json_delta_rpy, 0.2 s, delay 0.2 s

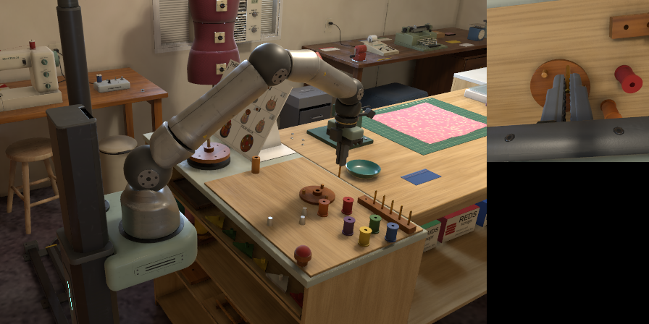R 652 -21 125, 0 0 -100, 0 -100 0, 5. Base. Camera -342 -1039 786, 48 76 -44, 85 -52 3

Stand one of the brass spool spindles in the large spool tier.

{"arm": {"position": {"x": -19.2, "y": 44.4, "z": 0.0}, "grip": 0.00}}
